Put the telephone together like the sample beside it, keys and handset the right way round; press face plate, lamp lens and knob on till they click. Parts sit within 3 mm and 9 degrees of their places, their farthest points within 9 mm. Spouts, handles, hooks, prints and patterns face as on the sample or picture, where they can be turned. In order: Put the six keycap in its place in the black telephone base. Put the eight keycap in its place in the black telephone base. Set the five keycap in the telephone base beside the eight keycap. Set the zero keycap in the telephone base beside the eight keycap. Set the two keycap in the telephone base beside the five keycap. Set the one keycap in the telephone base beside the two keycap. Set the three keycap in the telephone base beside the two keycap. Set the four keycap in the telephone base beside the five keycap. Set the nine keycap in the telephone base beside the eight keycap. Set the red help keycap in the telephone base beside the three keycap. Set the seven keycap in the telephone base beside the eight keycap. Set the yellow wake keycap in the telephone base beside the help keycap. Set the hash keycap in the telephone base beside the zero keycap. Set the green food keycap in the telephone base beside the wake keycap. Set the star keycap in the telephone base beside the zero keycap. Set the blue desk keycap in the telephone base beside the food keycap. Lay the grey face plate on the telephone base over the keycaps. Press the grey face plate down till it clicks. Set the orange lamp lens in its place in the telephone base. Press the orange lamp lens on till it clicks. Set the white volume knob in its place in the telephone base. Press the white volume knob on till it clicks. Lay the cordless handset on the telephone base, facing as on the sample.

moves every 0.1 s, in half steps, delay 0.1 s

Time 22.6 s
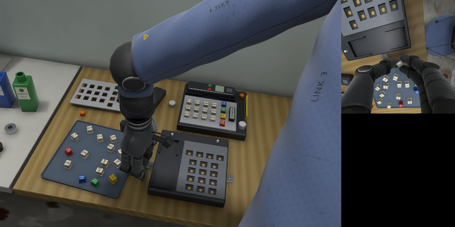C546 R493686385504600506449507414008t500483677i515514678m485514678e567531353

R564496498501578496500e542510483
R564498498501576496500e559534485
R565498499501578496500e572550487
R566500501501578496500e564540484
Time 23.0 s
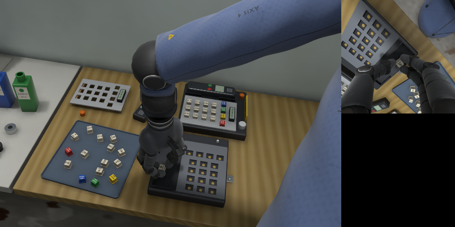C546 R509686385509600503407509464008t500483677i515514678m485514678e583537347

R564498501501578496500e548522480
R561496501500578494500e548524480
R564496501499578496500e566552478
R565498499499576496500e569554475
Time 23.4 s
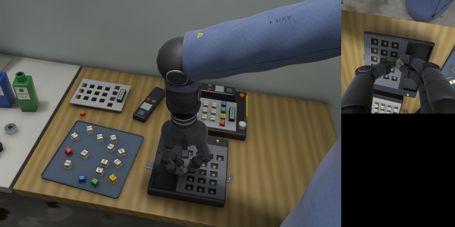C546 R522686385511599498402511514008t500483677i515514678m485514678e591541344

R568500499499578496500e556536471
R559498500499574496500e545522471
R548496500499560496500e537518474
R534498500500542497500e528516480
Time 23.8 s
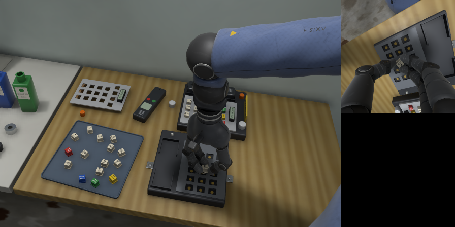C546 R537686385509599490428514568008t500484677i515514678m485514678e606550336

R517502500500522497500
R506506500500508497500
R499508499
R499506499500500500500
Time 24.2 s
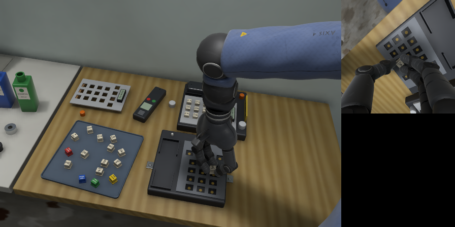C546 R540688385509599489435514575008t500484677i515514678m485514678e607551335

R499502499
hold
R497498497
hold
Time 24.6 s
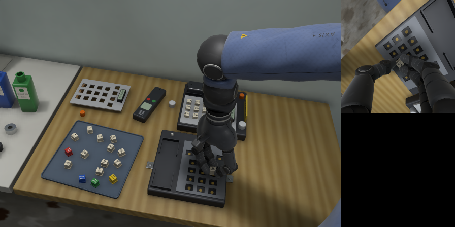C546 R540688385509599489435514575008t500484677i515514678m485514678e607552335

hold
R500498497503506503500
R503500497507510504500
R506502497509512506500
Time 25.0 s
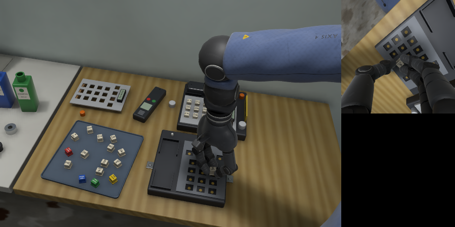C546 R540689385507599491438512578008t500484677i515514678m485514678e610553333

R504502499507512507500
R500504497504508504500
R499504499
R496502501
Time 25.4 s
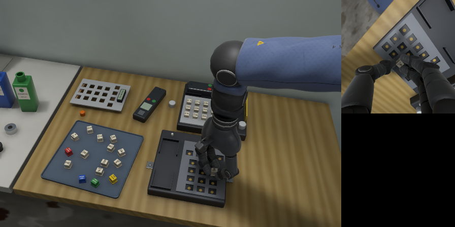C546 R541690385503600494442507581008t500484677i515514678m485514678e614556330

R496500501t500502499
R496500501t500501500i500499500m500499500
Rt500499500i500501500m500501500
Rt500498500i500502500m500503500
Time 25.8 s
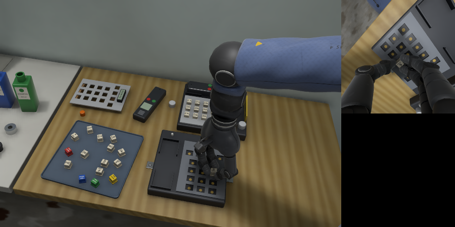C546 R541691385503600494442507581008t500483677i515514678m485514678e614556330

Rt500497500i500504500m500504500
Rt500497500i500504500m500504500
hold
Rm500503500
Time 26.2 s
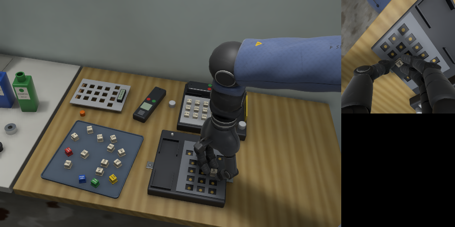C546 R541691385503600494442507581015t500480677i515517678m485517678e614556331

hold
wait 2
R497494500m500500501
R496490501
R496480499
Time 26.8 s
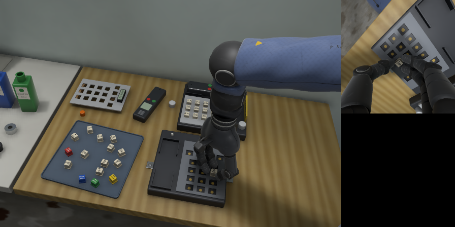C546 R541690386503600494442507581017t500479677i515518678m485519678e614556330

R496474499e497484492
R490478501500496500500e496486496
R479484504500488500500m500500499
R452486515501474501500i500501500
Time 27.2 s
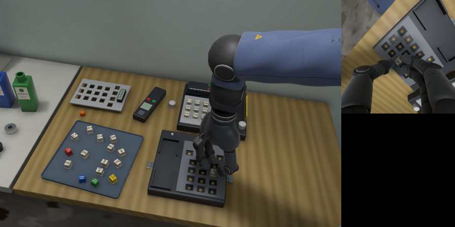C546 R539686386503600494440507580017t500479677i515518678m485519679e613553330

R422488525501458501500e449484551
R398492532501444501500e427482568
R386496536501436501500e419488574
R382498538503432503500e413492571
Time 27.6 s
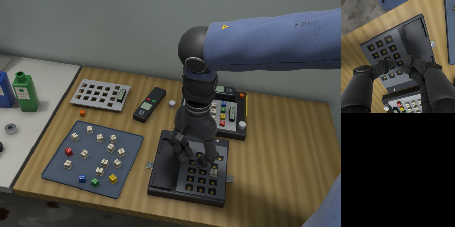C546 R522685392504600496417506555017t500479677i515519678m485519678e601549340

R380498536503432503500e411490567
R383498536501434504500e411494562
R382498538501434504500e410496557
R382498538501434504500e410498552
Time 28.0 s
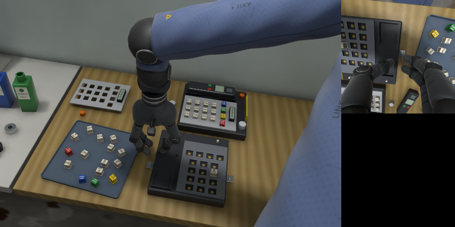C546 R496685401503600499400504508017t500479677i515519678m485519678e580546355

R383500536500434506500e408500547
R396512532499440504500e416508546
R414522528500450503500e430516540
R442524519501466504500e452520529
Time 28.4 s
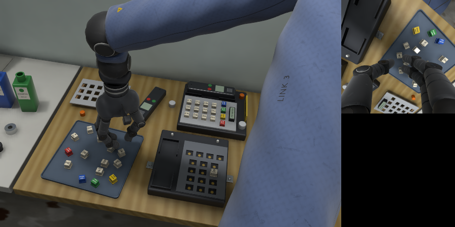C546 R473686408501600499408501461017t500479677i515519678m485519678e559545366

R469520509501482501500
R490508501501494501500
hold
hold
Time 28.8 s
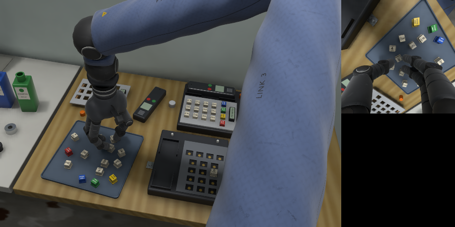C546 R467690410500600499413500450017t500479677i515519678m485519678e551548370

hold
R500508500500502500500
R503520500501504499500
R504526499
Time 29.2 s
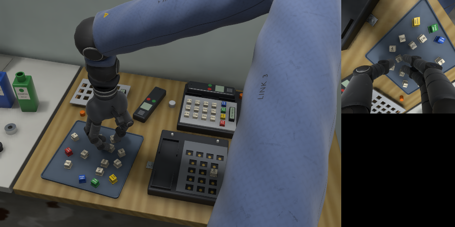C546 R467692410500600500413500451017t500479677i515519678m485519678e552548371

R501528499
R499522499
R499512499t500505500i500496500m500497500
R499504499t500506500i500495500m500496500
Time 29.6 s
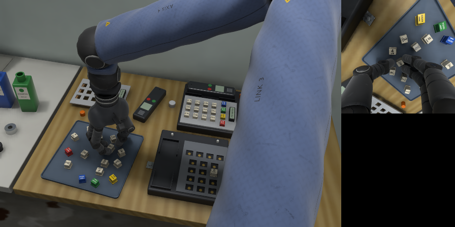C546 R468697411501600500412501452016t500480677i515519678m485519678e552553373

hold
Rt500506500i500495500m500496500
Rt500501500i500499500m500496501
Rt500503498i500498499m500499499
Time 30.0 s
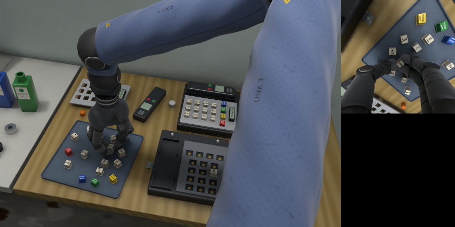C546 R468698411501600500412501452008t500485677i515515679m485516678e552553373

Rt500504498i500497499m500499499
R499490499
R500478497500502500500
R511456491500508500500t500503499m500498499e518474481
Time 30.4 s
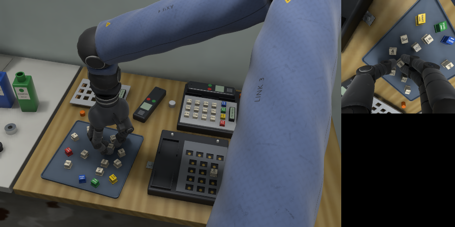C546 R468696410501600500412501452008t500486677i515515679m485516678e552552372

R527442484501518499500e532464470
R554446471501534496500e553470463
R580464458500550494500e573484460
R599482451500562494500e583496458
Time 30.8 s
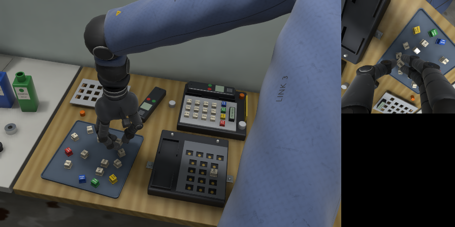C546 R477686406502600501405502470008t500486677i515515679m485516678e559546366

R604494448500566494500e585502457
R604498448499566493500e583508455
R604498448497566492500e582510454
R606498447497568492500e582510448
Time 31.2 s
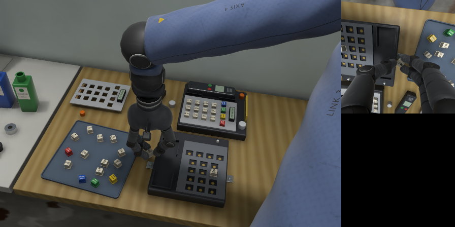C546 R503685394507600498403507525008t500485677i515515679m485516678e583546353

R606498447496566493500e583512444
R601498451496564493500e582518443
R594498455494560494500e573516443
R570506465494544494500
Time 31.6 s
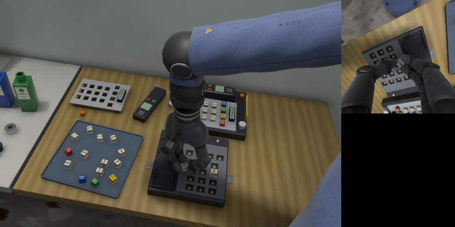C546 R523685384508599493423511563008t500485677i515515679m485516678e597548343

R545510477496528496500
R520514489497514497500
R504510496
hold
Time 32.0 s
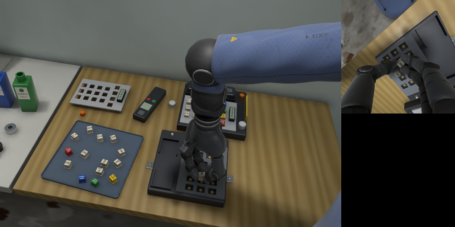C546 R532688380508599489436514576008t500485677i515515679m485516678e605551337

R496500499501500499500
hold
R499498499
R499498499500502500500
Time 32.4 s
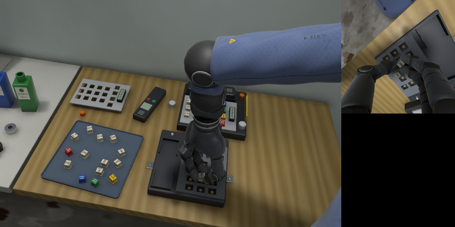C546 R532688380508599489436514576008t500485677i515515679m485516678e605551337

R500500497501510501500
R501504496501518504500
R501506496501514504500
R499506499
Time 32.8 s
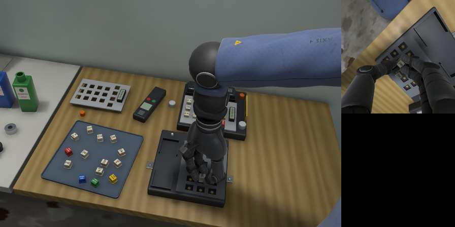C546 R533689379505599489443512581008t500485677i515515679m485516678e608553336

hold
R494500503t500502500
Rt500501500i500499500m500499500
Rt500499500i500501500m500501500
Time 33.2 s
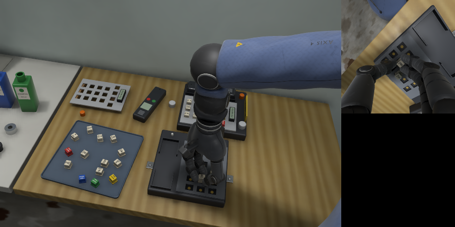C546 R532690380505599489443512582008t500485677i515515679m485516678e608554336

R497498500t500498499i500503500m500503500
Rt500497500i500504500m500504500
Rt500497500i500504500m500504500
Ri500504500
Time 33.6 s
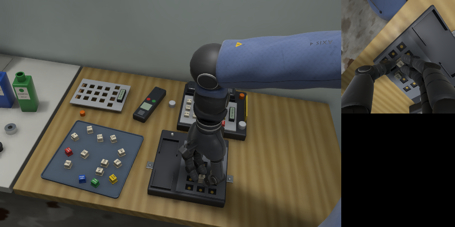C546 R532690380505599489443512582013t500483677i515517678m485519678e608554336

hold
Ri500503500m500502500
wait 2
R497494500
R497490500i500501501
